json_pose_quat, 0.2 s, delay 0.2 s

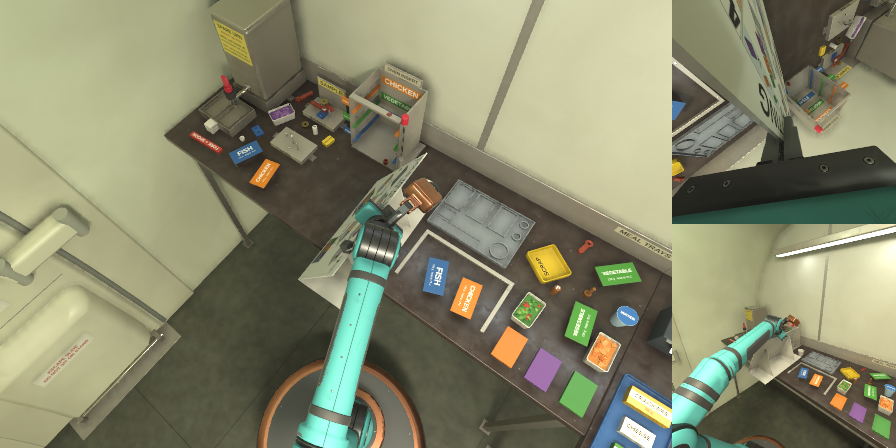R 530 117 1146, 71 27 -65, 13 86 50, 3. Base. Camera 52 -73 2041, 39 27 -88, 47 -88 -6
{"arm": {"position": [0.530, 0.117, 1.146], "rotation": [0.362, 0.162, 0.893, 0.214], "gripper": 0.003}, "base": [0.000, 0.000, 0.000]}

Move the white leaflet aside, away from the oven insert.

{"arm": {"position": [0.530, 0.117, 1.129], "rotation": [0.361, 0.161, 0.892, 0.217], "gripper": 0.000}}
